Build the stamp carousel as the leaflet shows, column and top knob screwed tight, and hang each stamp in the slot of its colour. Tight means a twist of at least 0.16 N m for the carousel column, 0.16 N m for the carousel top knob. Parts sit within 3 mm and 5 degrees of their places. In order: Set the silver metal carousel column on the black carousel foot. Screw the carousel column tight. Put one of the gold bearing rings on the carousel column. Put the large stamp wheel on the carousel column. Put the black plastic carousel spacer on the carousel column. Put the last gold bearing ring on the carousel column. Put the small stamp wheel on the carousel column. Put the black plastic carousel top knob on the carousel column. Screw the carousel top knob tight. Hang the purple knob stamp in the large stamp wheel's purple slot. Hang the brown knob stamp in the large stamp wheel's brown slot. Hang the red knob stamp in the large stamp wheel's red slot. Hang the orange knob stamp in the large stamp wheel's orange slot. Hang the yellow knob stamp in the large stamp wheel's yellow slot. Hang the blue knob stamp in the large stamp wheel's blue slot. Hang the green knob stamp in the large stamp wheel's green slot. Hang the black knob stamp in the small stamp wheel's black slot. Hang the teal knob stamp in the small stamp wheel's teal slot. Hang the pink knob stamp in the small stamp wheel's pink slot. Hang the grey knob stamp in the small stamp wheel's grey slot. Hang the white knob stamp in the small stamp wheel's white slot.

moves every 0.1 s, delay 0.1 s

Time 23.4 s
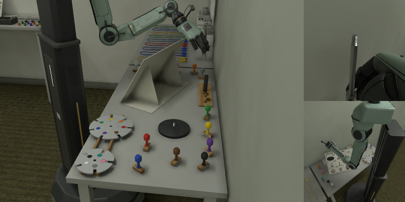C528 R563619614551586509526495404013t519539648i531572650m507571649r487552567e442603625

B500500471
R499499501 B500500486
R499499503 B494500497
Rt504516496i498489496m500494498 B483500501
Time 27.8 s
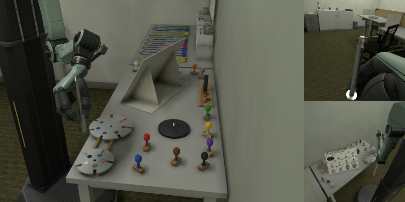C528 R439620450531586459425495434013t520539648i530572650m508571649r487552567e395603564

R501499501 B500500482
B500500489
R501499501 B501500495
B506500499
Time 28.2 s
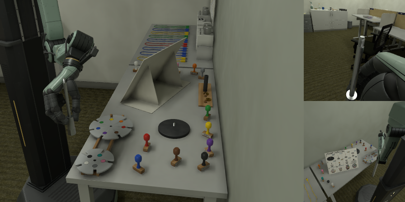C528 R433619447529586457422495438013t520539648i530572650m508571649r487552567e394603562

B517500501
B531500501
R503501498500499501500 B542500501
B548500501
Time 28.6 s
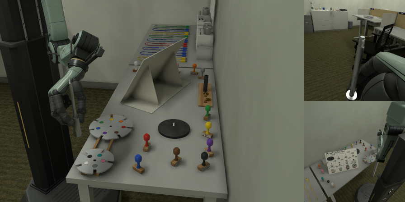C528 R440619443529585457422495437013t520539648i530572650m508571649r487552567e400603558

B552500501
B551500501
B547500501
B539500501
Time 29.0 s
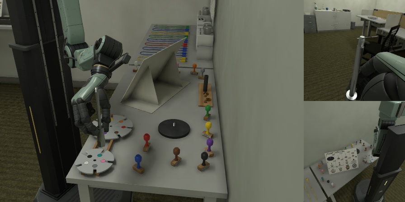C528 R461620431529586458423495437013t520539648i530572650m508571649r487552567e419603547

B528500500
B516500500
hold
hold
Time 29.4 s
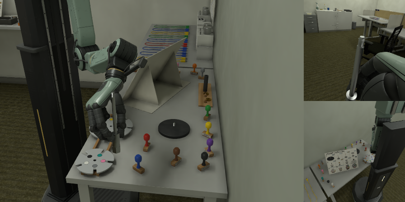C528 R471620426529586458423494437013t520539648i530572650m508571649r487552567e430603541

hold
hold
hold
hold
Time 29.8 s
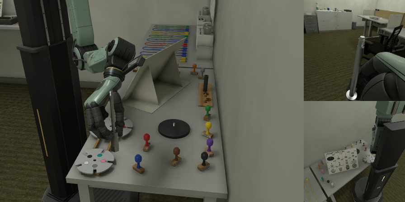C528 R470619426529586458423495437013t520539648i530572650m508571649r487552567e430603541

hold
hold
R507497506500494499500
R517495512500487499500
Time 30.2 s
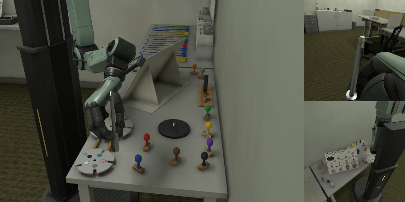C528 R469619426529586458423495437013t520539648i530572650m508571649r487552567e430603541

R527492519499479499500t501516495i499490497m500495498
R534490526499472498500
R540488530499468497500
R544487531500465497500
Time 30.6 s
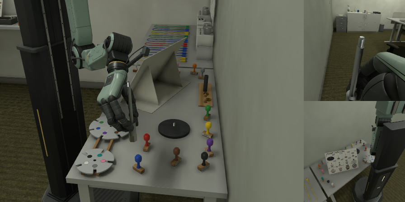C528 R481617435542585468445495417013t519539648i531572650m508571650r487552567e427604547

R546487530500464497500
R547487530501464496500
R547488531501463496500
R545490532501462497500
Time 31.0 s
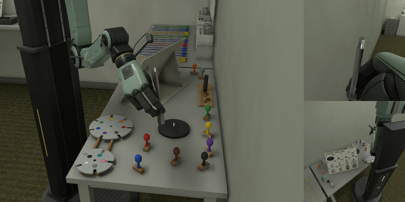C528 R502612450555583494495497400013t518539648i531572650m508571650r487552567e426604548

R539496533502462498500t504516495
R532503534502462498500
R523513534501463499500
R514520534500464500500
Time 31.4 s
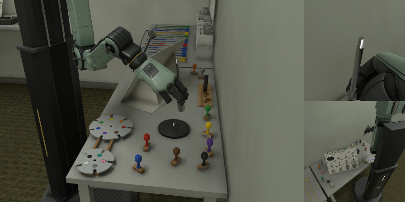C528 R520611468548582530555498417013t519539648i531572650m508571650r487552567e430603541

R509525536500463500500
R508528537500462500500
R509530538500462500500
R509530540499462500500
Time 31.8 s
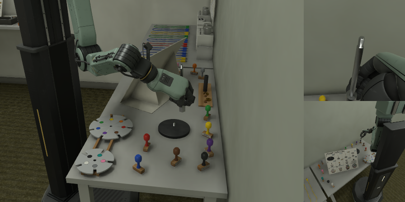C528 R523623485524583550591498459013t519539648i531572650m508571650r487552567e434602535

R509530541499462500500
R509530541499462500500
R509530541499461500500
R508529540499463500500
